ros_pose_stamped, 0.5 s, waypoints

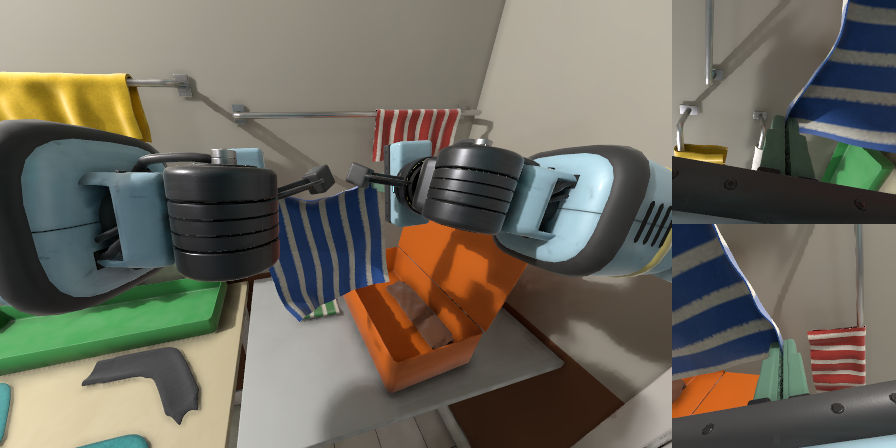R 590 -117 1219, 95 15 -26, 26 5 97, 2. L 546 93 1220, 95 17 -26, -26 -4 -96, 2. Base. Head -5 29. Camera 200 -8 1348, 87 -7 -48, -8 -100 0
right_pose: {position: {x: 0.5898, y: -0.1174, z: 1.2194}, orientation: {x: 0.513, y: 0.606, z: 0.461, w: 0.397}}
right_gripper: {position: 0.0020}
left_pose: {position: {x: 0.5462, y: 0.0927, z: 1.2201}, orientation: {x: -0.608, y: 0.512, z: -0.387, w: 0.467}}
left_gripper: {position: 0.0019}
base: {forward: 0.0000, left: 0.0000, turn_left: 0.000}
head: {pan: -0.080, tilt: 0.500}

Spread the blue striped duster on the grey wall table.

right_pose: {position: {x: 0.5859, y: -0.0894, z: 1.1928}, orientation: {x: 0.564, y: 0.668, z: 0.366, w: 0.319}}
right_gripper: {position: 0.0013}
left_pose: {position: {x: 0.5439, y: 0.1202, z: 1.1926}, orientation: {x: -0.670, y: 0.562, z: -0.311, w: 0.372}}
left_gripper: {position: 0.0000}
